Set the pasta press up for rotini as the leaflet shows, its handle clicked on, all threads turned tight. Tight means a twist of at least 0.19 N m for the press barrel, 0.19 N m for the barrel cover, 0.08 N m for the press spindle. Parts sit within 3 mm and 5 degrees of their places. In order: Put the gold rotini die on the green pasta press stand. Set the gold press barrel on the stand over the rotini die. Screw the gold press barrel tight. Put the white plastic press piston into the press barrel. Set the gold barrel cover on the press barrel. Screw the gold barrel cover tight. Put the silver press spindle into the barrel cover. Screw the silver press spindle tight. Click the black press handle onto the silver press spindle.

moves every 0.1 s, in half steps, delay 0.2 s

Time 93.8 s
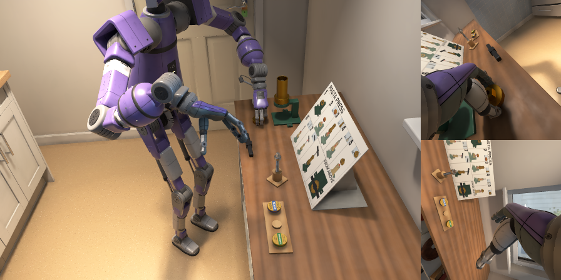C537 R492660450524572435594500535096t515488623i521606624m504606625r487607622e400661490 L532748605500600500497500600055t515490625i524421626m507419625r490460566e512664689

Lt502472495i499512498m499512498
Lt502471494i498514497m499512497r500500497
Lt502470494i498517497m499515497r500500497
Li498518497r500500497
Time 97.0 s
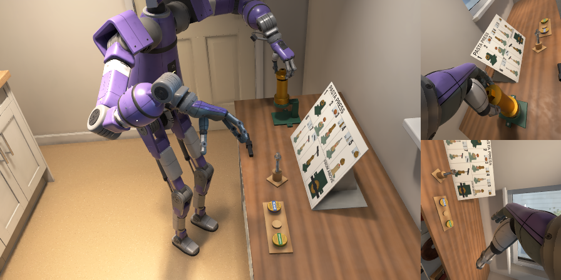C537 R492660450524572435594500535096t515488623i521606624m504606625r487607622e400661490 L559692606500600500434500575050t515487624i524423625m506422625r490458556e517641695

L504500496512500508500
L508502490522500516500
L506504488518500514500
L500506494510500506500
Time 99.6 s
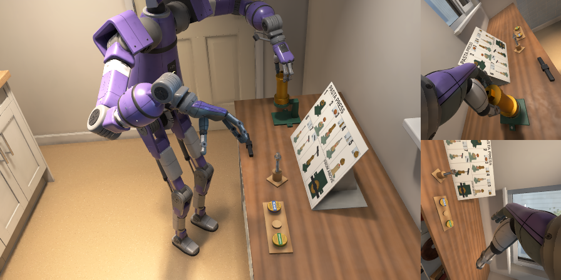C537 R492660449524572435594500535096t515488623i521606624m504606625r487607622e400661490 L558695606501600501474499597050t514487624i524422625m507421625r490457556e518644693

L498502502500604500500
L500502502500608498500
L500502502502606498500t504470494
L500502502502608500500e544506407
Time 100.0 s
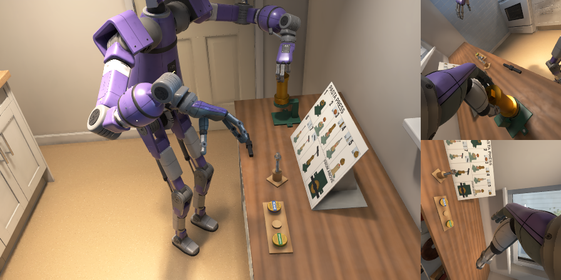C537 R492660450524572435594500535096t515488623i521606624m504606625r487607622e400661490 L558695606501600499548500588050t514487624i523423625m506421625r490457556e526655679

L500502500502608500500e545478417
L500502500502608498500e543456429
L500502502502608498500e537446439
L502502502502590500500e525450454
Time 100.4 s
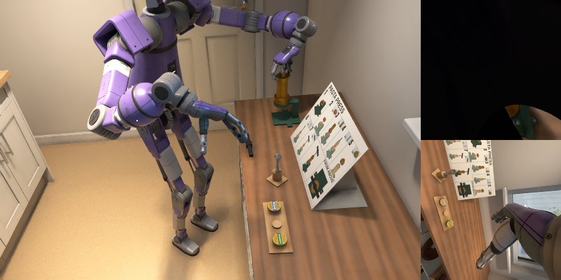C537 R493660450524572435594500535096t515488623i521606624m504606625r487607622e400661490 L558695606501600498597500525050t516488624i523423625m506422625r490457556e535651661

L502500502502550500500t500469493
hold
hold
hold
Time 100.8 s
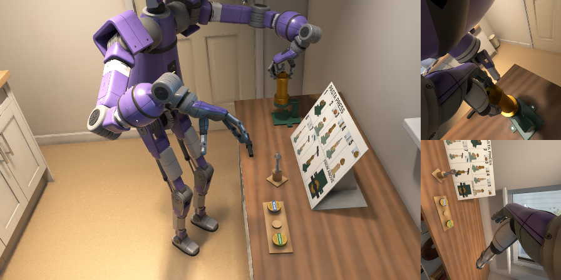C537 R492660449524572435594500535096t515488623i521606624m504606625r487607622e400661490 L558695606499600498596500473050t516488624i523423625m506422625r490457556e539645654

L500502500t500481498i499509499m500508498
L500502500500498500500t500497500i500502500m500502500e500490504
Lt500501500i500499500m500499500e502486504
L500502500500490500500t501501500i500498500m500499500
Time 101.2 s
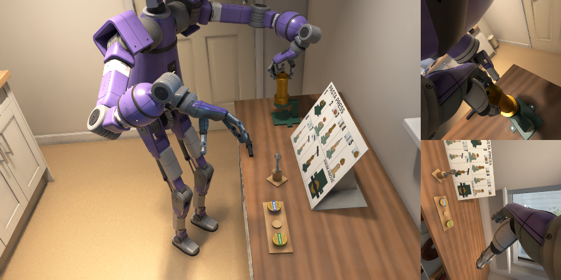C537 R492660450524572435594500535096t515488623i521606624m504606625r487607622e400661490 L558695607500600499597500474051t515488624i523423625m506422625r490457556e539644655

L500502500500454500500t501501500i500498500m500498500e496484528
L500500500500416500500t501502500i500498500m500498500
L498498500500400500500t500505500i500493500m500494500r500501503
L498502500500396500500t500503500r500501505
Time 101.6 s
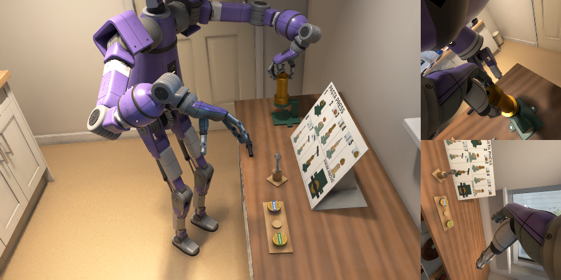C537 R492660449525572435594500535096t515488623i521606624m504606625r487607622e400661490 L558695606501600499600499497056t515491624i524420626m506420625r490457556e538641660

L500500500500394500500t500501500i500496500r500501505
L500498498498396500500t500498500r500501506
L500498498498396500500r500501505
L500498500498398500500r500501504
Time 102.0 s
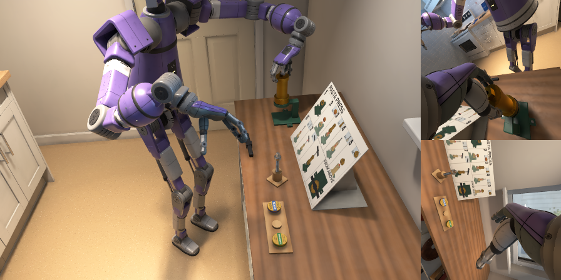C537 R492660450525572435594500535096t515488623i521606624m504606625r487607622e400661491 L558696606502600500565499576064t515493624i524414626m506414625r490459562e531640678

L500498500498402500500
L500500500498406500500
L500500500498414500500
L500500500498420500500
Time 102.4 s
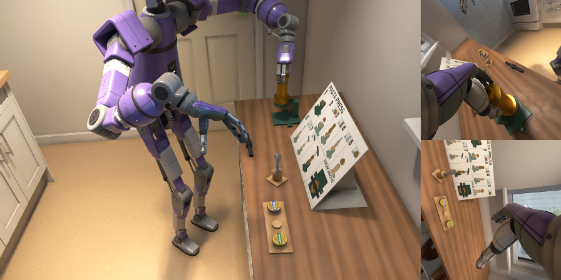C537 R492660450525572435594500535096t515488623i521606624m504606625r487607622e400661491 L559695606501600501505499600063t515492625i524414626m506414625r490459566e522635692

L498498498498422500500
L498498498498422500500
L502500500498420500500
L504500500498416500500e518510480
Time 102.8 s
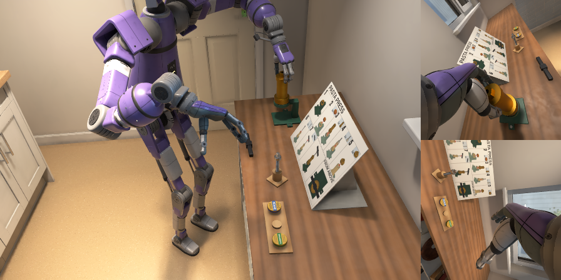C537 R492660450524572435594500535096t515488623i521606624m504606625r487607622e400661491 L558695606500600501447499585063t515492625i524414626m506414625r490460566e519633695

L502498500500406500500
L502496498500398500500
L502500498500394500500
L502500500500416498500e541530431
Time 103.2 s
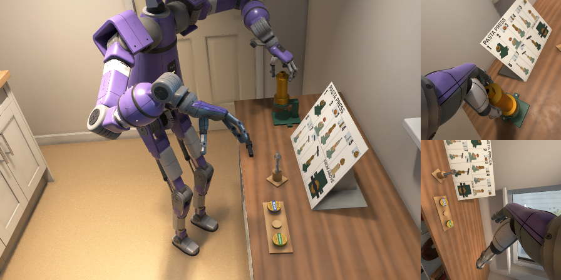C537 R492660450524572435594500535096t515488623i521606624m504606625r487607622e400661491 L558695606499600500406499533063t515492625i524414626m506414625r490460566e525637687

L500500500502458498500
hold
hold
hold
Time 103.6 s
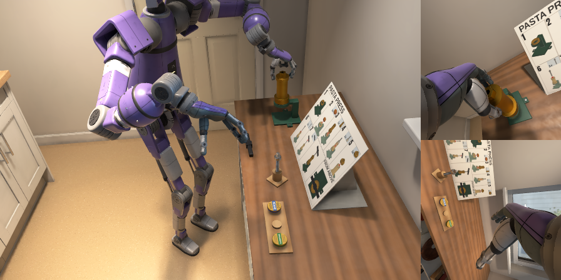C537 R492660450524572435594500535096t515488623i521606624m504606625r487607622e400661490 L559695606501600500401501485063t515492625i524414626m506414625r490460566e530641679

Lt500495500i500504500m500505500
L500500500500502502500t500490500i500510500
Lt500496500i500504500m500505500
L500500500500504500500t500501500i500500499m500505500
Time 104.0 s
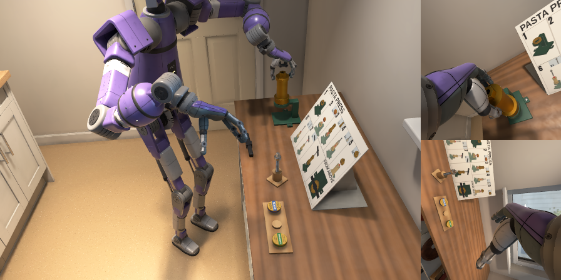C537 R492660450524572435594500535096t515488623i521606624m504606625r487607622e400661490 L559695606500600500401500486058t515490625i524417626m506417625r490460566e530641679

Lt500491499i499505499r500500499
L498500500500510500500t501479497i499510499m500508498r500500497
L498500500500544500500t501470494i499515499m500512497
L500502500500582500500t501472494m500513497r500500497
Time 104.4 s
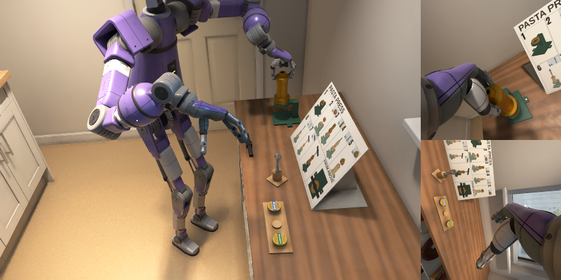C537 R492660450524572435594500535096t515488623i521606624m504606625r487607622e400661491 L559695606500600500401500489052t516487624i524419625m506419625r490459565e530641680

L500502500500598500500t502471493i499516497m500515496r500500497
L498502500500602502500i499516497
L498502500498592502500r500500497
L498500500498582502500
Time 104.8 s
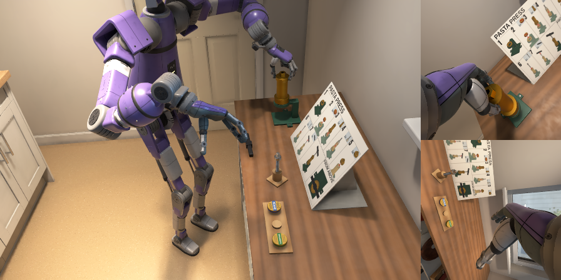C537 R492660450525572435594500535096t515488623i521606624m504606625r487607622e400661491 L559695606500600501417499555050t515485624i524420625m506420625r490459561e521634692

L498500500500576500500r500499497
L498500500500578500500
L500500500498576502500
L500500500498580502500i498516498r500499499
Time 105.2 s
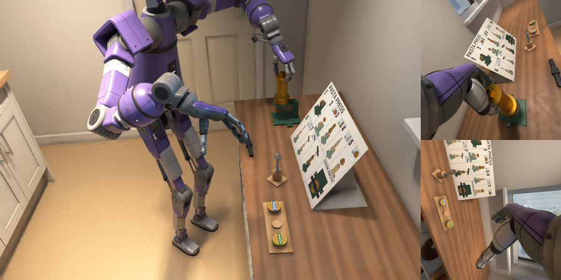C537 R492660450524572435594500535096t515488623i521606624m504606625r487607622e400661491 L559695606500600501463499593050t515485624i524420625m506420625r490459557e519632695

L498500500500586500500
L498500500500592500500e537516453
L498500500500596500500
L498500500500600498500
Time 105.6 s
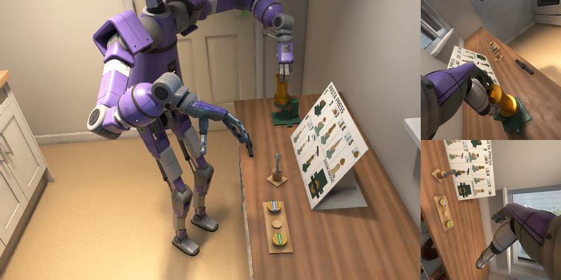C537 R492660450524572435594500535096t515488623i521606624m504606625r487607622e400661490 L559695606500600500526500597050t515485624i524420625m506420625r490458556e525636687

L498500500500602500500
L498500500502602500500
L498500500502602498500e535506415
L498500500500602498500
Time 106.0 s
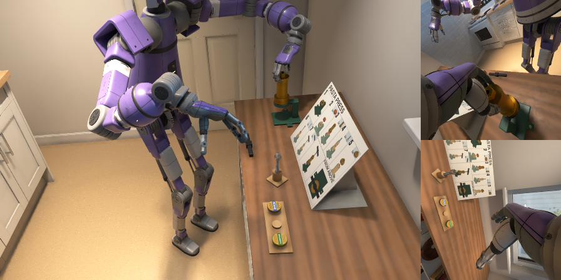C537 R493660450524572435594500535096t515488623i521606624m504606625r487607622e400661490 L559695606500600500585501552050t515486624i523421625m506420625r490458556e535641670

L498500500502604500500
L498500500502582500500e515490444
L498500502502542500500
L498500502
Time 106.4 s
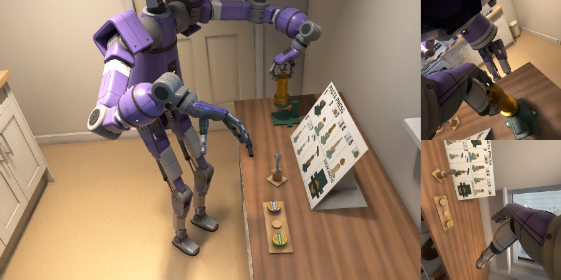C537 R493660449524572435594500535096t515488623i521606624m504606625r487607622e400661491 L559696606499600499599501483050t516487624i524421625m506421625r490458556e540640655

hold
hold
Lt500483498i499508499m500507499
L498500502500498498500t500498500i500501500m500501500e500492504
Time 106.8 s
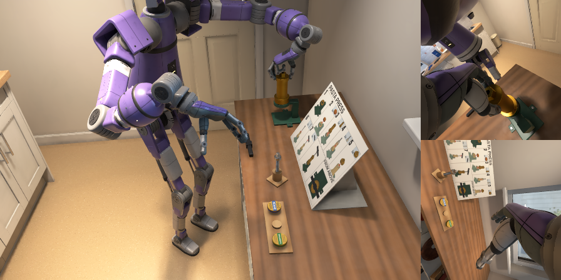C537 R492660450524572435594500535096t515488623i521606624m504606625r487607622e400661491 L559696606499600500598501478050t516487624i524422625m506421625r490458556e540640654

Lt500501500i500499500m500499500e502488504
L500500502500490500500t500501500i500498500m500498500
L500500502500454500500t500501500i500498500m500498500
L500500500500416500500t501501500i500497500m500497500e487496556
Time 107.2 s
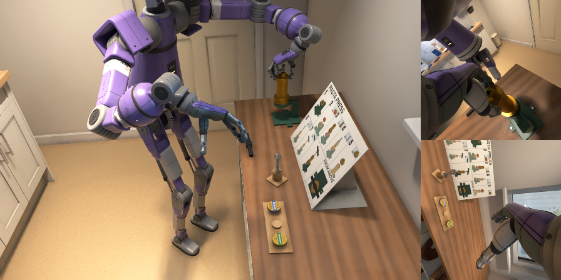C537 R492660450524572435594500535096t515488623i521606624m504606625r487607622e400661491 L558695606500600500598500482055t515490624i524420625m506420625r490458556e540638655

L500500502500398500500t500505500i500495500m500495500r500501503
L500500502500398500500t500504500r500501505
L500500500500396500500t499501500r500502506
L502500500500394500500r500501506
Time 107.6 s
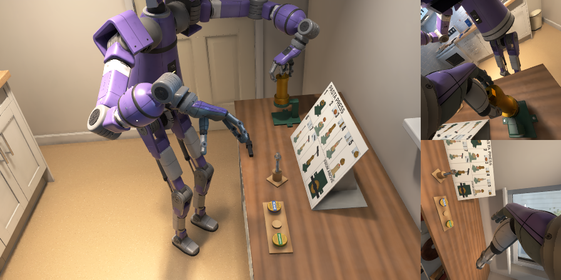C537 R492660450525572435594500535096t515488623i521606624m504606625r487607622e400661490 L558696606500600501582500557064t516494624i524415625m506415625r490459560e536638669

L502500500498394500500
L500500500498396498500t500499500m501500500r500500503
L500498502498404498500
L500498500498408500500
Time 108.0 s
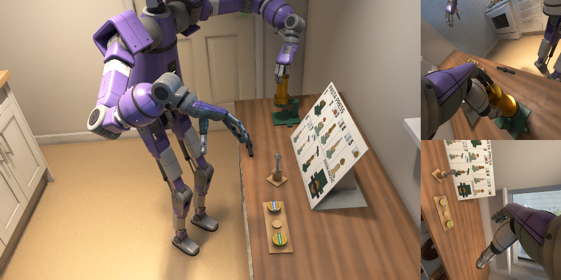C537 R492660450525572435594500535096t515488623i521606624m504606625r487607622e400661490 L559696606500600501519499598063t515493624i524415625m506415625r490460565e526635686

L498500500500418500500
L498500500500422500500
L500500498498424500500
L500500498498424500500
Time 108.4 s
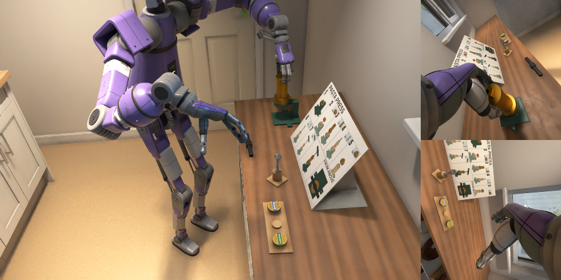C537 R492660450524572435594500535096t515488623i521606624m504606625r487607622e400661490 L558696607500600501465499594063t515493624i524415625m507415625r490460566e520632694

L500500500500422500500
L502498500500418498500
L502498498500408498500e531516463
L502500498500400498500
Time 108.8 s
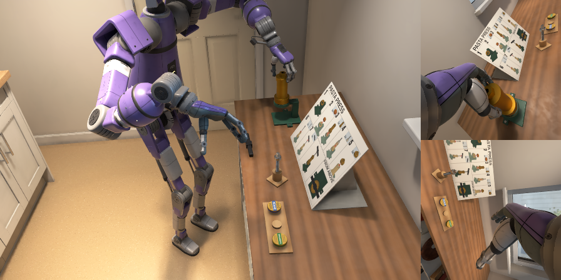C537 R492660450524572435594500535096t515488623i521606624m504606625r487607622e400661490 L558696607499600500419499558063t515493624i524415625m507415625r490460566e521633693

L502498498500396498500
L500500500500406500500
L500500500502448500500
L500502500502484500500
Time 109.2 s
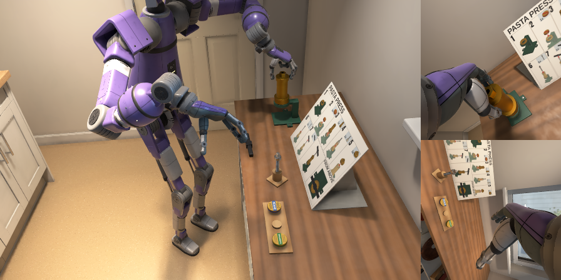C537 R492660449524572435594500535096t515488623i521606624m504606625r487607622e400661491 L558695606500600499401500489063t515493624i524415625m507415625r490460566e530639680

hold
L500500502
Lt500496500i500504500m500504500
Lt500495500i500505500m500505500
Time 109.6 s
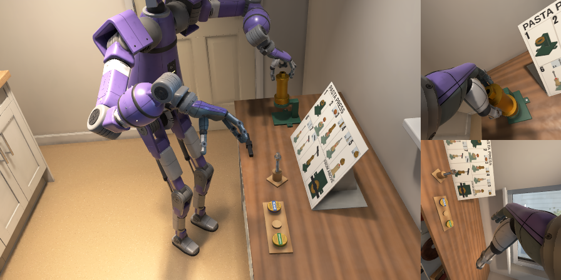C537 R492660450524572435594500535096t515488623i521606624m504606625r487607622e400661491 L558696606501600500402500482063t515493624i524415625m507415625r490460566e531640677

L500500500500502500500t500495500i500505500m500505500
L500500500500504500500t500496500i500501500m500505500
Lt500496500i500499500m500499500
L500500500500502502500t500493500i500504500m500503500
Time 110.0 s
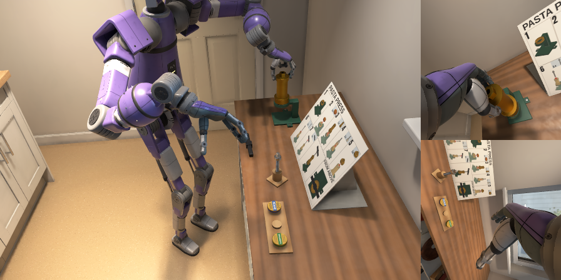C537 R492660450524572435594500535096t515488623i521606624m504606625r487607622e400661491 L559695606501600500401501483054t515488624i524418625m507419625r490460566e531640678

L500500500500516500500t501482498i499510499m499509498r500500497
L500502500500552500500t501473494i499516498m499515496
L500502500500586500500t501472494r500500497
L498500500500602500500t501471493i499516497m500516496r500500497
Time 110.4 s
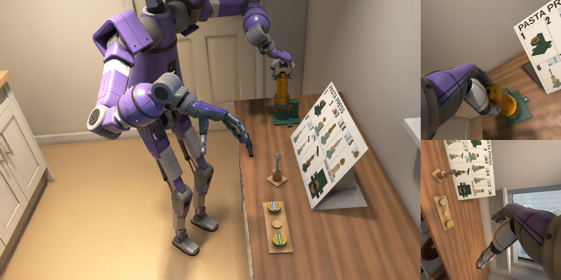C537 R492660449524572435594500535096t515488623i521606624m504606625r487607622e400661491 L559696606500600500400500501051t516486625i523420625m506420625r490460564e529638682

L498500500500598500500r500500497
L498502500500590502500r500500497
L498502500498582502500r500500497
L498500502498580502500
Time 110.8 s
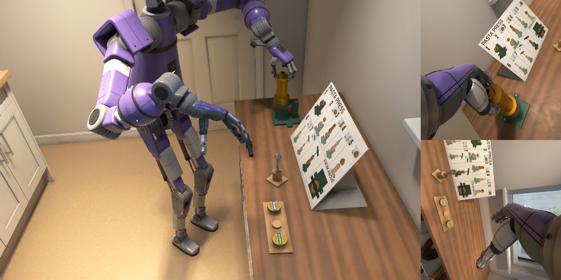C537 R492660450524572435594500535096t515488623i521606624m504606625r487607622e400661491 L559696606500600501426499567050t515485624i524420625m506420625r490460560e520632694

L498500502500576500500r500499498
L500502500500574500500
L498500500500580502500e522504478
L498500500500584500500t503471494r500499499
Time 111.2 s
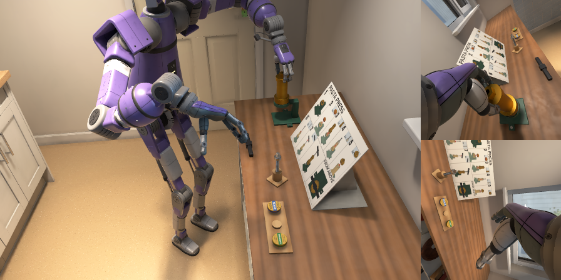C537 R492660449524572435594500535096t515488623i521606624m504606625r487607622e400661491 L559696606500600501475500597050t514485624i524420625m506420625r490459557e520632694

L500500500500588500500
L498500500500596500500
L498500500500600500500r499499499
L498500500500602500500e545516421
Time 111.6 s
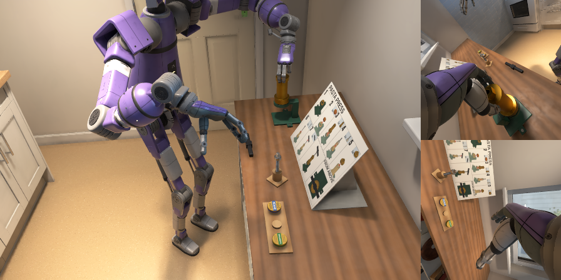C537 R492660450524572435594500535096t515488623i521606624m504606625r487607622e400661490 L559696606500600500541500591050t515486624i524421625m506420625r490458557e528635684

L498500500500604500500
L498500500502602500500
L498500500502602500500e529502417
L498500502502604500500
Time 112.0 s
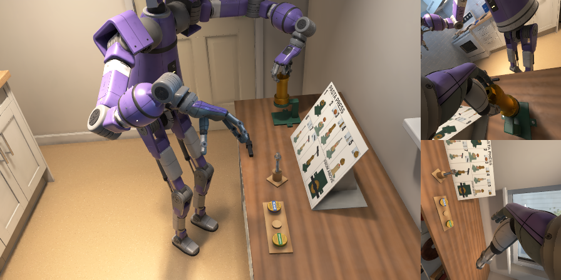C537 R492660450524572435594500535096t515488623i521606624m504606625r487607622e400661490 L559696606500600499596500528050t515487625i524421625m506421625r489457556e537639667

L498500502502578500500i498514498m500514497
L498500502502536500500
hold
hold
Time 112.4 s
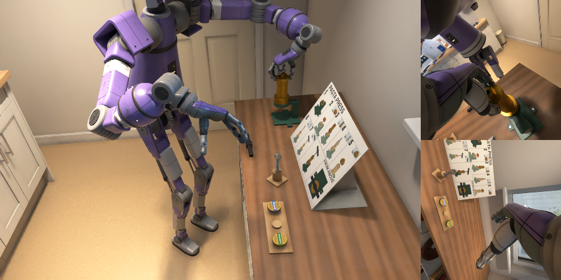C537 R492660449524572435594500535096t515488623i521606624m504606625r487607622e400661490 L559696606499600500599501483050t516487625i523422625m506422625r489457556e540639655

hold
Lt500484498i500507500m500507499
Lt499500500i500501500m500501500
L500500502500496498500t500501500i500499500m500499500
L500500500500488498500t500501500i500498500m500498500
L500502500500454500500t501501500i500498500m500498500
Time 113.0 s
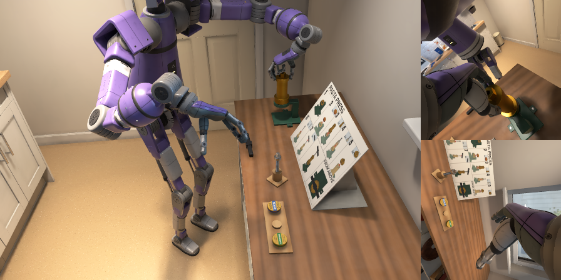C537 R492660450524572435594500535096t515488623i521606624m504606625r487607622e400661490 L558696606500600500599500483054t515490625i523421625m506421626r489457556e540639655

L500502502500418500500t501502500i500497500m500497500e485496556
L500500504500400500500t500504500i500494500m500495500r500501504
L500498502500398500500t500503500i500496500r500501505
L500502500500398500500t500501500r500501505
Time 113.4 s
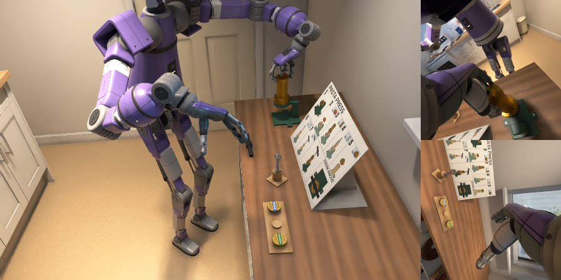C537 R492660450525572435594500535096t515488623i521606624m504606625r487607622e400661491 L558696606500600500594500535060t516492625i523417625m506417626r489457557e537638666

L502500500500396500500t500499500m501499500r501501505
L500498500498396500500r501501505
L500498500498398498500r500501504
L500500500498406498500r500501502
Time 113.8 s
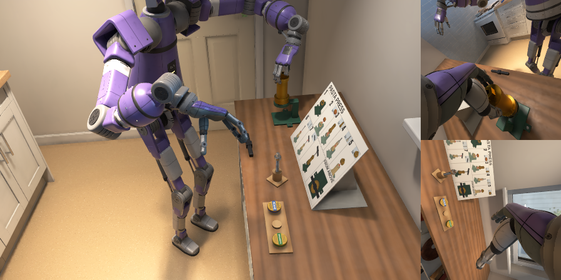C537 R492660450525572435594500535096t515488623i521606624m504606625r487607622e400661491 L559696606500600501533499595063t515492625i523415625m506415626r490459564e528636684

L500500500498414500500
L498500500498420500500
L498500500498424500500
L498500500500426500500
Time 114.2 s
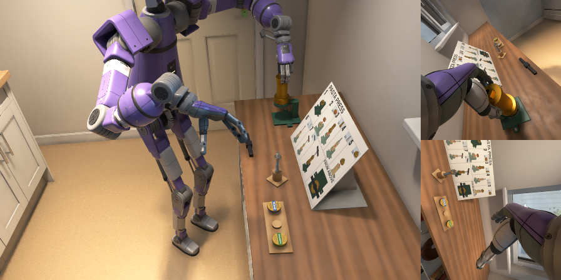C537 R492660450524572435594500535096t515488623i521606624m504606625r487607622e400661491 L559696607500600501476499597063t515492625i523415625m507415626r490460566e520632694

L500500498500424500500
L502498498500420500500
L502498498500414498500e522508478
L502498500500406498500
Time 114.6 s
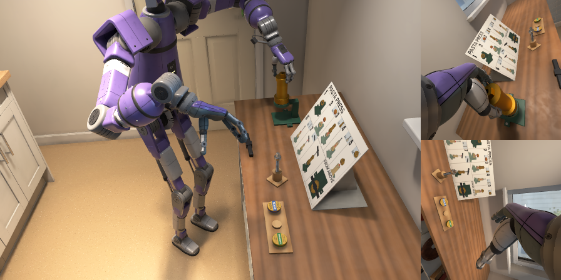C537 R492660450524572435594500535096t515488623i521606624m504606625r487607622e400661491 L558696606499600501427499568063t515492625i523415625m507415626r490460566e520633694

L502498500500398498500
L502500500500394500500
L502500498500408500500e547528423
L500500498502448500500
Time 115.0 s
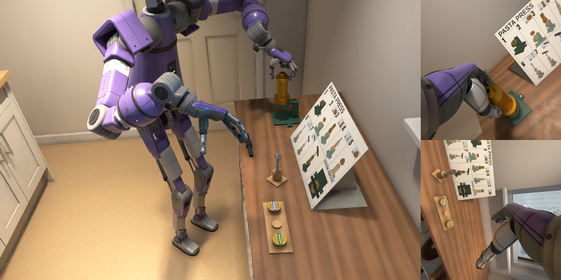C537 R492660450524572435594500535096t515488623i521606624m504606625r487607622e400661491 L558696606500600499400500501063t515492625i523415625m507415626r490460566e528638682

L500500500502484500500
hold
hold
hold
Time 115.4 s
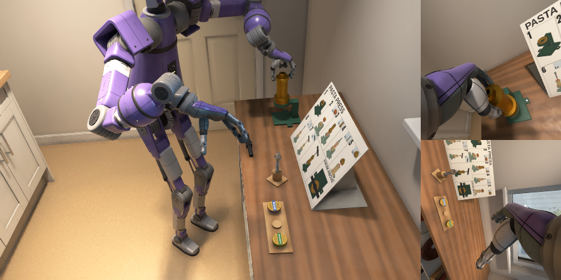C537 R492660450525572435594500535096t515488623i521606624m504606625r487607622e400661490 L559696606500600499402500478063t515492625i523415625m507415626r490460566e532639676

hold
L500502500
hold
hold
Li500501500m500501500
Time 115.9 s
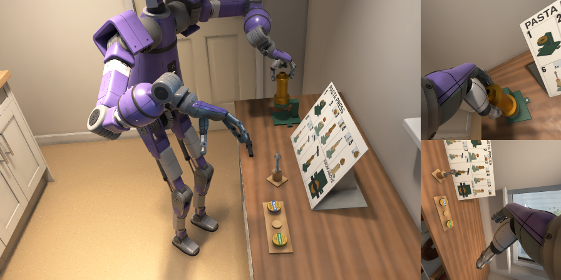C537 R492660450524572435594500535096t515488623i521606624m504606625r487607622e400661490 L559696606500600500402500478063t515492625i523415625m507415626r490460566e532640676

L500500500500502500500t500494500i500505500m500505500
Lt500490500
L500500500500502500500t499496500i500505500m500505500
L500500500500504500500t499502500i501500500m500502500
L500500500500510500500t500491499i500505500m500505499r500500499
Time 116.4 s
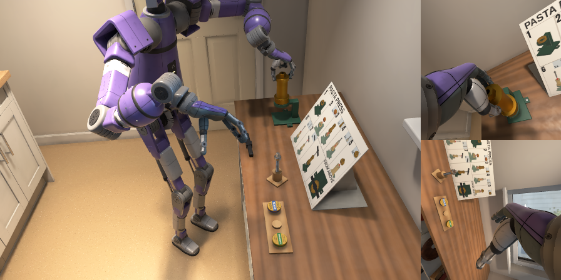C537 R492660450524572435594500535096t515488623i521606624m504606625r487607622e400661490 L559696606500600500402500480054t515487625i523418625m507418626r490460566e532639677

L498502500500544500500t501479497i499510499m499510498r500500497
L498502500500582500500t502470494i499514498m499514496
L498500500500598500500t502472494i499514498r500500497
L498500500500598500500t502471493i499516497m500516496r500500497
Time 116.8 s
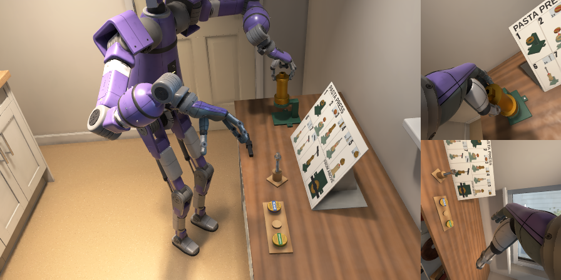C537 R492660449525572435594500535096t515488623i521606624m504606625r487607622e400661490 L559696606500600500401500513051t515486624i523420625m506420625r490460563e527637685

L498500500500594502500i499517497
L498500500498588502500r500500497
L498500500498582500500t501472494r500499497
L498500500498576500500
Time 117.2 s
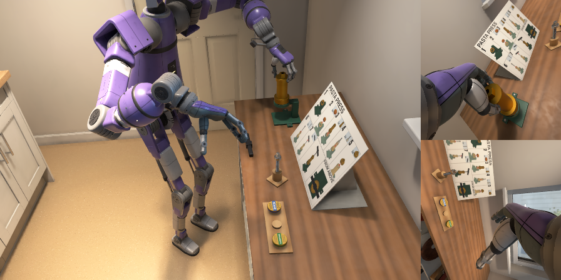C537 R492660450524572435594500535096t515488623i521606624m504606625r487607622e400661490 L559696606500600501433499574050t515485624i524420625m505420625r490460560e520632694

L500500500500572502500
L500500500500576502500r500499498
L498500498498578500500
L498500498498584500500e533510459
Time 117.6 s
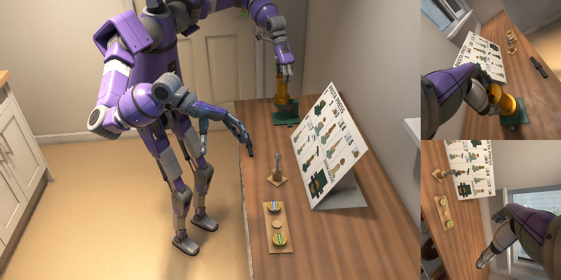C537 R492660450524572435594500535096t515488623i521606624m504606625r487607622e400661490 L559697606500600500491500600050t515485624i524420625m506420625r490458557e521632693

L498500498500594500500r500499499
L498500498500600500500
L498500500500604500500
L498500500500602500500e543512417
